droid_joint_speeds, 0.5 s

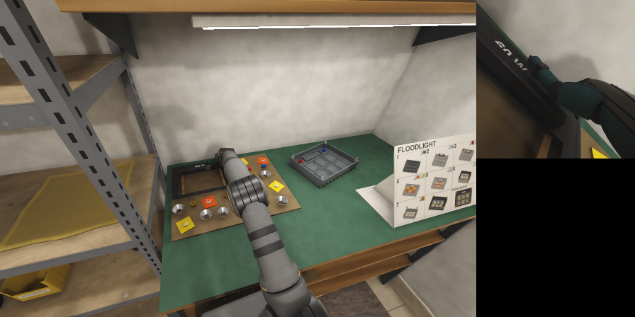R joints -7 56 -14 60 22 18 -11, 729 0 8, 18 -1 -98, 98 -4 18, 17, tips 83 52 62, 18 81 105, 3 82 105. Torso joints 494. Base. Camera 24 132 619, 75 -24 -62, -31 -95 0

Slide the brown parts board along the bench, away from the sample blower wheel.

[0.03, -0.47, 0.16, 0.79, -0.01, -0.35, -0.12, 0.99, 0.000, 0.000, 0.000, 0.000, -0.009, -0.002, 0.000, -0.013, -0.002, 0.000, 0.000, 0.000, 0.000]
